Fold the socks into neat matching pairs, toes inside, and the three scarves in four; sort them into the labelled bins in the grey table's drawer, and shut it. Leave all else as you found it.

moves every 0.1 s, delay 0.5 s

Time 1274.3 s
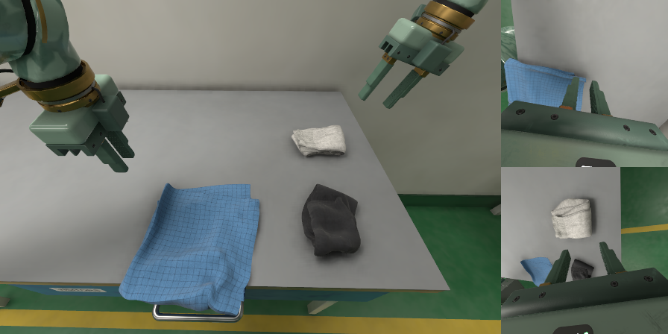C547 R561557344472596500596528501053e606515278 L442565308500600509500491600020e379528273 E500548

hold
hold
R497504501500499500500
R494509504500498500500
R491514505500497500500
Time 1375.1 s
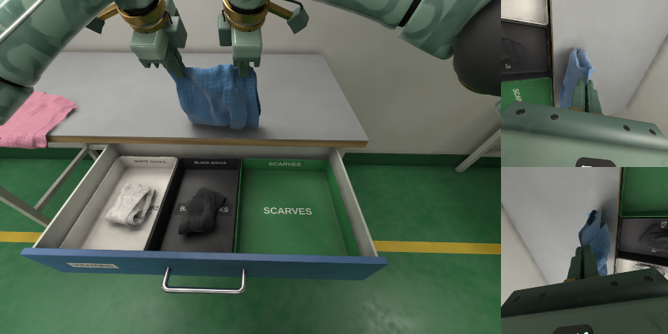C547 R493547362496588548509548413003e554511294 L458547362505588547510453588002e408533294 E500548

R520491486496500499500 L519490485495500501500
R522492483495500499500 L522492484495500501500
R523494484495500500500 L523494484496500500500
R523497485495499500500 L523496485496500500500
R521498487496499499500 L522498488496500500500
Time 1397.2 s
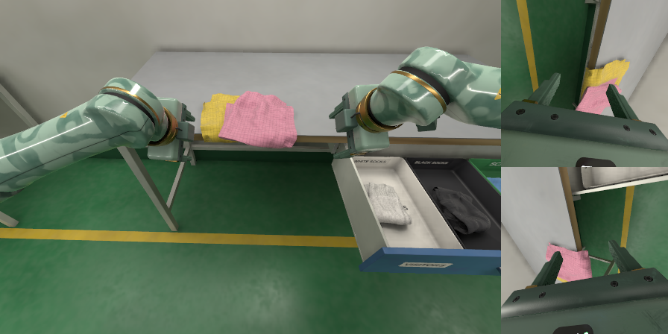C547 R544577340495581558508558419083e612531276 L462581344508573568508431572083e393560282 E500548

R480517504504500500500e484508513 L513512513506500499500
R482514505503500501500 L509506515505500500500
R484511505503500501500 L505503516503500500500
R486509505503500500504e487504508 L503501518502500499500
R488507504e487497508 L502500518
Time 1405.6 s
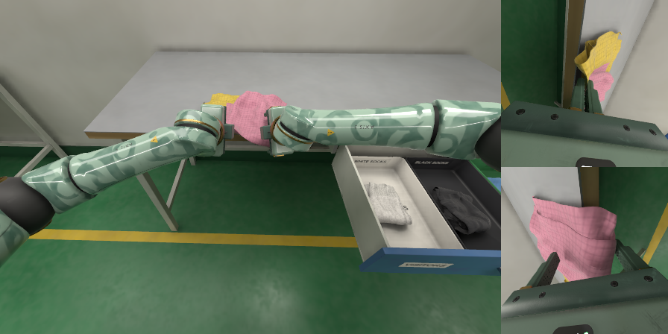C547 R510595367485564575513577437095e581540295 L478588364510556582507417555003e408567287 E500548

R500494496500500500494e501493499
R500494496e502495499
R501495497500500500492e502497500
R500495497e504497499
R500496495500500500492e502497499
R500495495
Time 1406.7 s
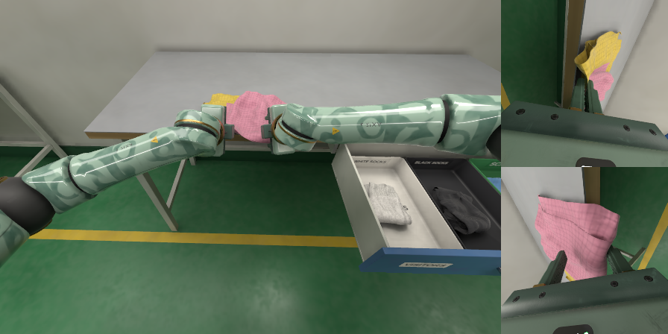C547 R510592364485564576513577438066e583537294 L478588364510556582507417555003e408567287 E500548

R499496497500499500490
R500498499
R500498501500500500490
R500498501
hold
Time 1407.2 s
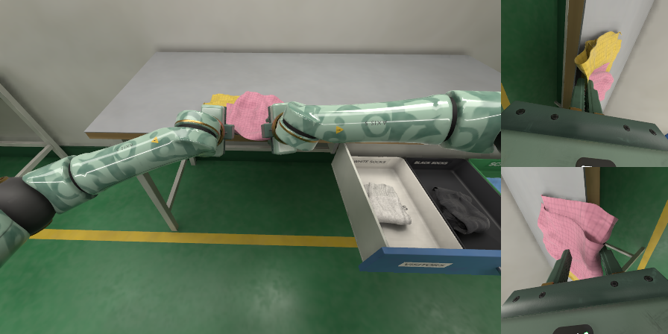C547 R510589362485564576512577438048e584535294 L478588364510556582507417555003e408567287 E500548

R500499500
R500499500500500500492
hold
R500500500
R500500500500500500490
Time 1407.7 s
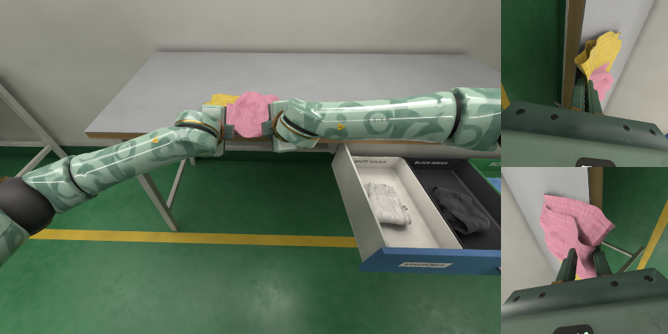C547 R510588362485564575513577438028e584535294 L478588364510556582507417555003e408567287 E500548

R500500499500500500490
hold
hold
hold
R500499500
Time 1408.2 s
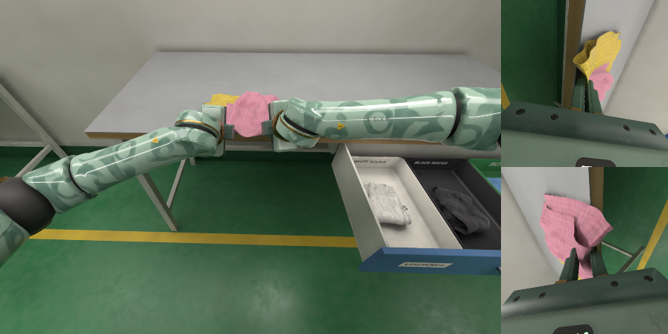C547 R510589363485564575513577437012e584535294 L478588364510556582507417555003e408567287 E500548

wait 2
R500499499500500500494
R500499499500500500494
R500499500500500500495
R500500500500500500495
R500500499500500500495
R500499499
hold
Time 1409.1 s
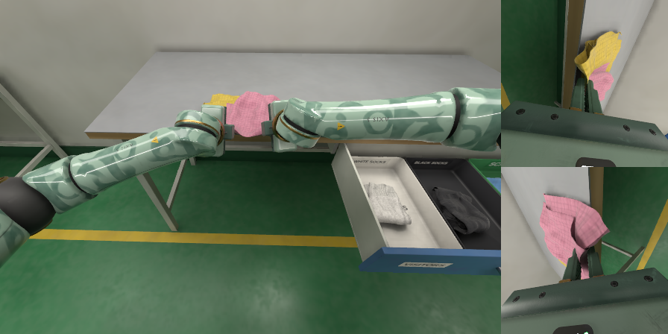C547 R510589363485564575513577437010e584535294 L478588364510556582507417555003e408567287 E500548

hold
hold
hold
hold
hold
R500499498 L500499498
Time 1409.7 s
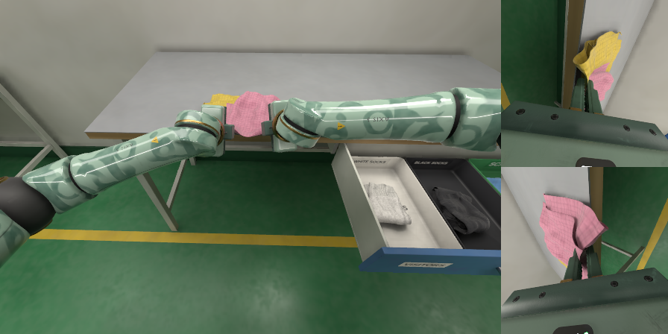C547 R510589363485564575513577437009e584535294 L478588364510556582507417555003e408567287 E500548

R500498495 L500498496
R500497494 L500498495
R500497493 L499498495
R500498493 L499498494
R500497492 L500497493
R500497492 L500497493
R500497491e502494499 L500497493
R500497491 L499498493
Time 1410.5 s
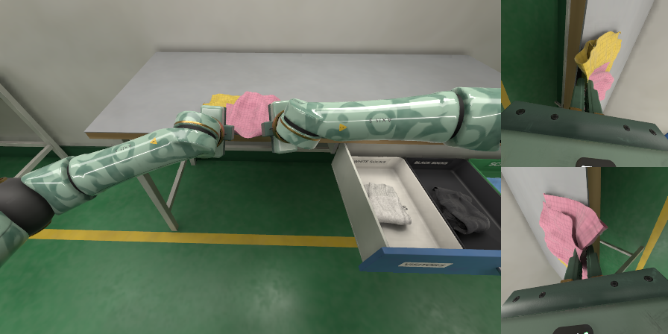C547 R510588360484564575513577437009e585534294 L477588362510556582507417555003e407567287 E500548

R500497492 L499498493
R500497493 L500498493
R500497493 L500498494
R499497493 L500498495
R499498495 L499498496
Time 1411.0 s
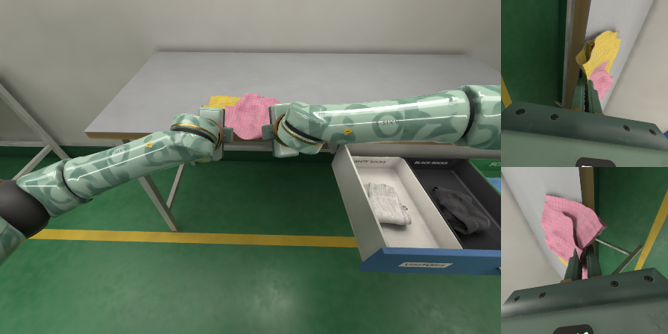C547 R510587356484564575513577437009e586532293 L477587359510556582507417555003e406568286 E500548

R500499497 L499499497
hold
hold
hold
R500499499501500500510
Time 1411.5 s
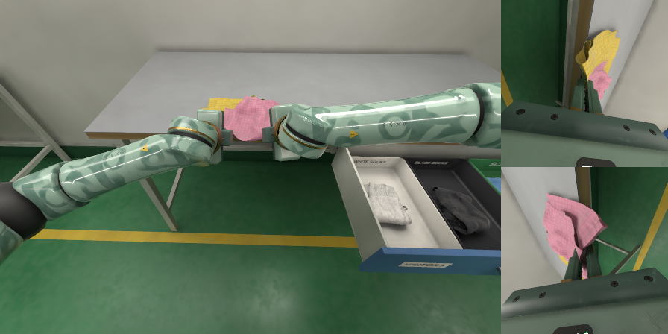C547 R510586353484564575513577437009e586532293 L477586356510556582507417555003e405568286 E500548

R500500499501500500511
Re500497500
R500500500500500500506
R499500500501500500500e497494501
R499501500501500500512e496493501 Le499497501
R497502503
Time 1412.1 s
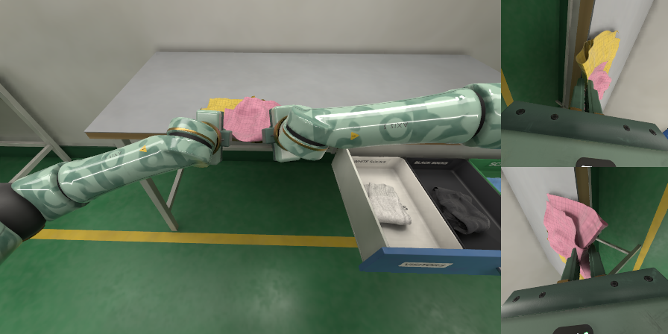C547 R510586353484563576513577438020e587532293 L477586356510556582507417555003e405568286 E500548

R495503506500500500512
R494505507
R494505507500500500510
R494505507
R494505509500500500510
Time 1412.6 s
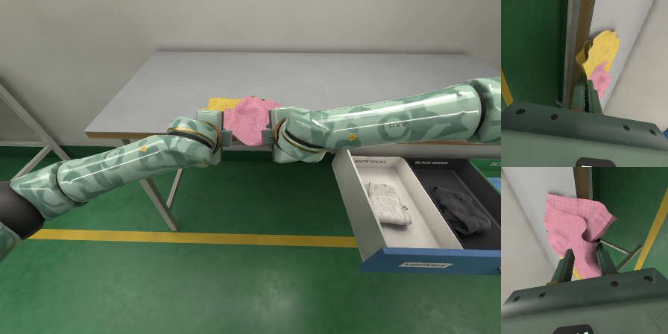C547 R509586354484563576513578439038e585529293 L477586356510556582507417555003e405567286 E500548

R494506509
R494506509500500500506
R496505511
R497504512501500500507
R498504512e494503502
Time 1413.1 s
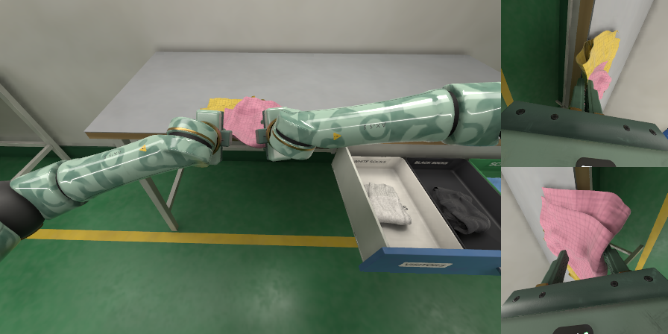C547 R506590358485563576513578438070e580533295 L477586356510556582507417555003e405567286 E500548

R498503511e494502502
R499501507e497502501
Re499501500
hold
hold
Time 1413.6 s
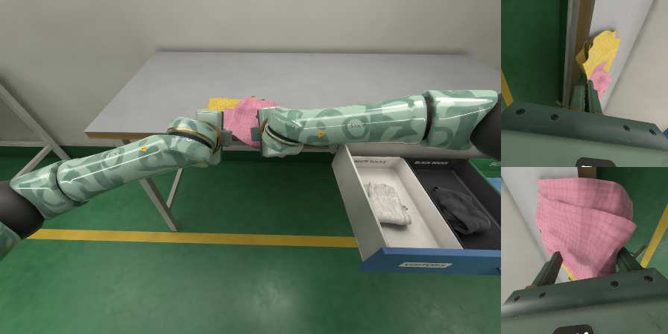C547 R503593364485563576513578439083e576536296 L477586355510556582507417555003e405567286 E500548

hold
R500499500500500501494
R500497499
R500496498500500500493
R500495498
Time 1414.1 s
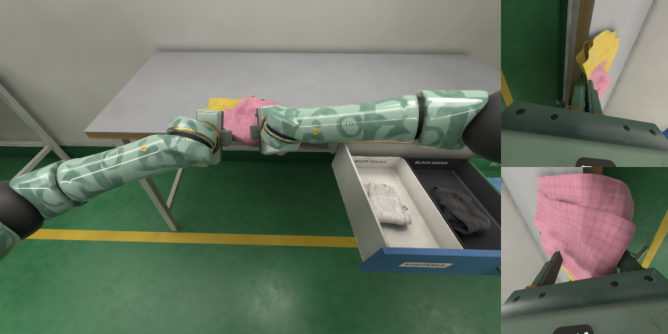C547 R503593366485563577513578439083e575536297 L477586355510556582507417555003e405567286 E500548

R501495498499500500495
R501495498
R500495498500500500494
R500495498
R501495498500500500494
R501495498
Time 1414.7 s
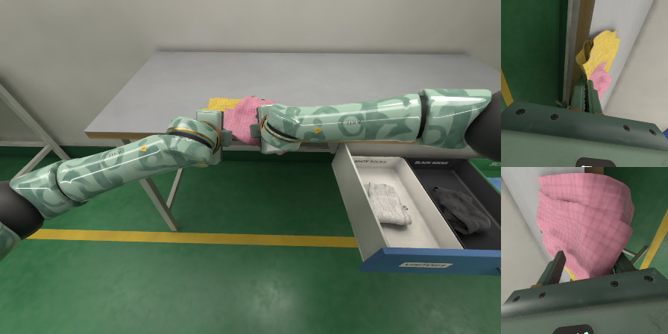C547 R503592366484563576513578439066e576535296 L477586355510556582507417555003e405567286 E500548

R500495498500500500494
R500495497
R500495497
R500496498
hold
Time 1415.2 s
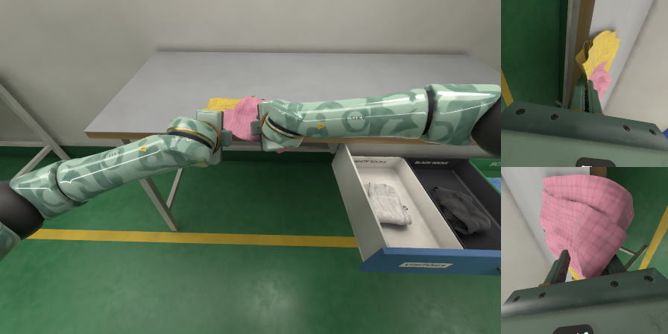C547 R504590365484563576512577438054e577534296 L477586355510556582507417555003e405567286 E500548

hold
R500499500500500500493
R500499499
hold
hold
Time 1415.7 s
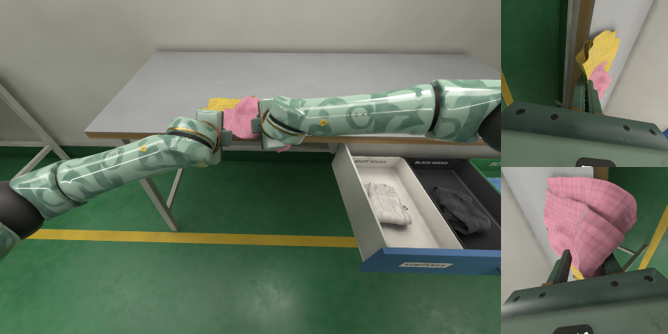C547 R504588364484563576512577438048e577533296 L477586355510556582507417555003e405567286 E500548

R501499499500500500493
hold
R500498499
R500498499500500500494
hold
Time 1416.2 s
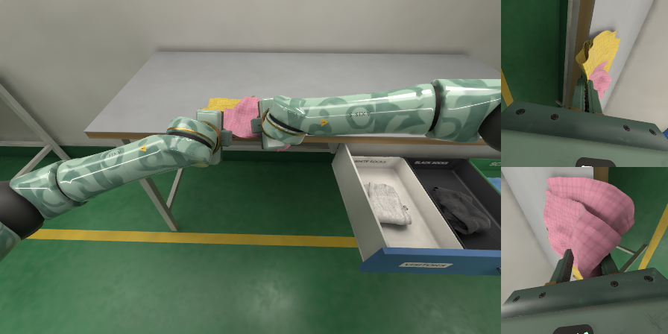C547 R504588364484563576512577438041e577533296 L477586355510556582507417555003e405567286 E500548

R500499498501500500490
R501500498501500500490
R501500499500500500491
R501500499500500500491
R500500499
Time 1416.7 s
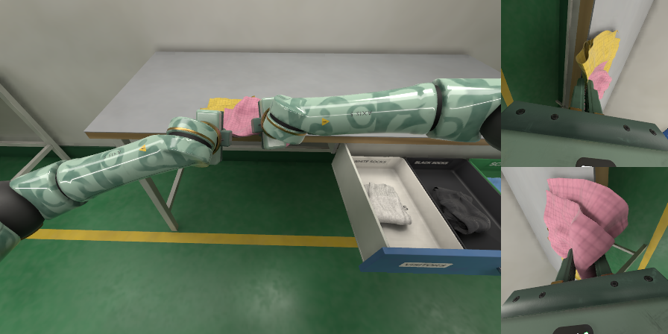C547 R504587364484563576512577438028e578532296 L477586355510556582507417555003e405567286 E500548

hold
hold
hold
R500499499500500500503
hold
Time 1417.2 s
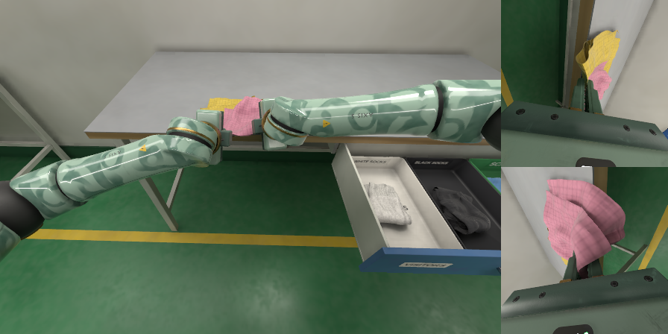C547 R504588364484563576512578438011e578533296 L477586355510556582507417555003e405567286 E500548

R500499499500500500497
hold
R500499500500500500493
R500499500500500500494
hold
hold
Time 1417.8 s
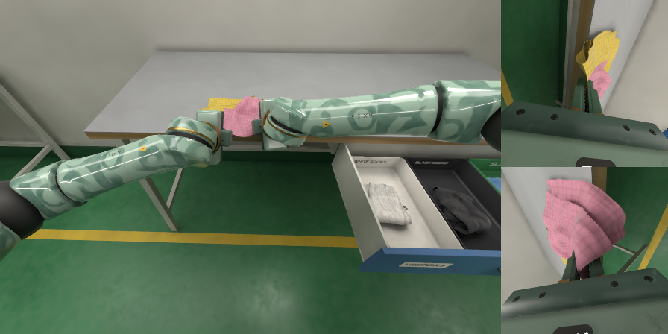C547 R504588364484563576512578438013e578533296 L477586355510556582507417555003e405567286 E500548

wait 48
L500499500502500499513
L500498500504500499522
L499498501
L499498502501499500509
L499498503
L499498504
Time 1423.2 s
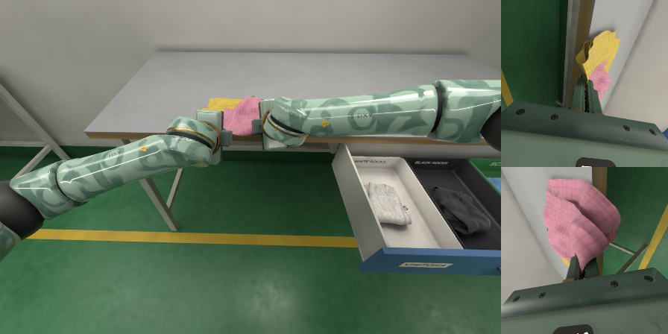C547 R504588364484563576512578438005e578533296 L477586356510555583507417555003e404568286 E500548

L498500506
L498502508
L497502508
L498501508
L498501509
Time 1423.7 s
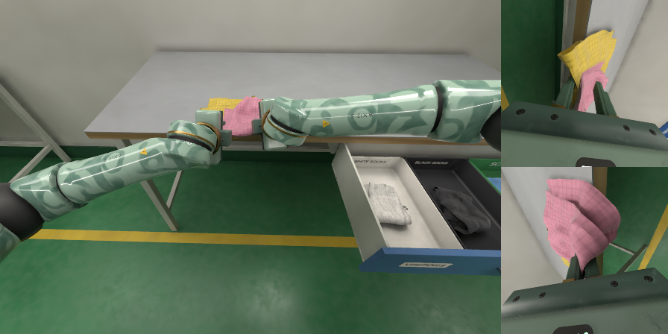C547 R504588364484563576512578438005e578533296 L476585357509553584505415552034e404568286 E500548

L500500508
L500499508
L499499507
L499499504
hold
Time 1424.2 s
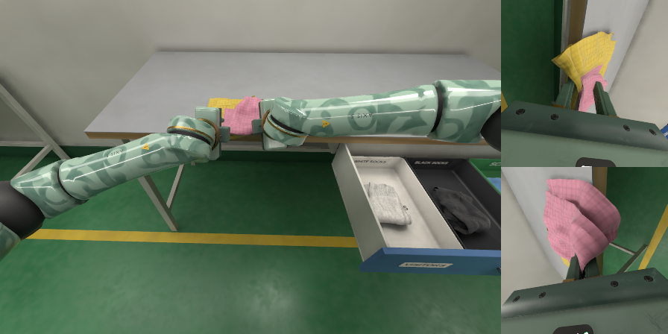C547 R504588364484563576512578438005e578533296 L475586362510553584505415552034e405567286 E500548

hold
hold
L501501499500500500493
L501502499500500500486
L501502499
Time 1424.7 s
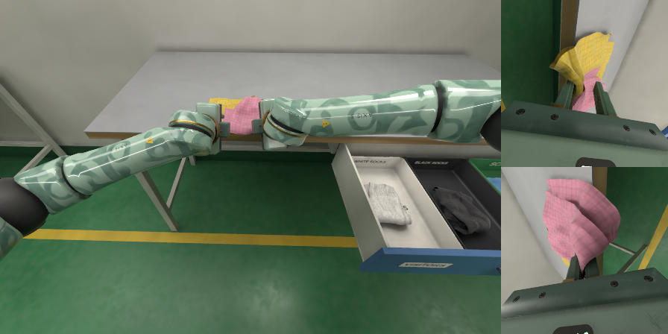C547 R504588364484563576512578438005e578533296 L475586365510553584505415552034e406566287 E500548

L501501499500501501493
L502501500
L501501500500500500500
L501501499
hold
hold
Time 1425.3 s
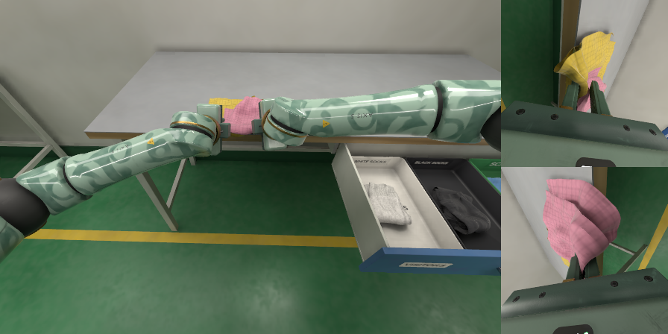C547 R504588364484563576512578438005e578533296 L476587365510553584506415553013e406567287 E500548

hold
L500499500500500500493
L500499500500500500493
L500499499500500500493
L500499499
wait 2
